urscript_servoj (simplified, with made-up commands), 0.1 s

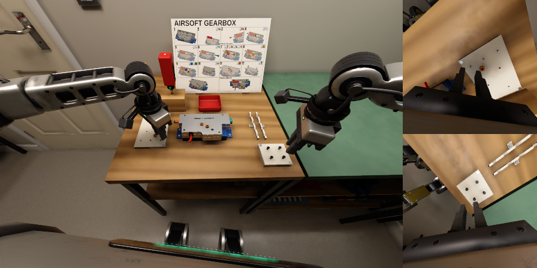R joints 91 60 -95 124 -92 87 -10, 360 -220 102, 0 0 -100, 96 -27 0, 18. L joints 75 48 -85 111 -102 87 25, 407 183 45, 0 0 -100, 61 79 0, 23. Torso joints 372. Base. Head 6 52. Camera 115 8 438, 61 6 -79, 11 -99 0
right: servoj([1.5958, 1.0458, -1.6569, 2.1663, -1.5987, 1.5109, -0.1808])
right: rq_move(214)
left: servoj([1.3010, 0.8330, -1.4850, 1.9312, -1.7832, 1.5271, 0.4359])
left: rq_move(201)
set_torso([0.372])
set_base([0.000, 0.000, 0.0000])
set_head([0.1053, 0.9069])

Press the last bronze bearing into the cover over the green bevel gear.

left: servoj([1.3036, 0.8379, -1.4860, 1.9289, -1.7804, 1.5257, 0.3894])
set_base([0.000, 0.000, -0.0001])
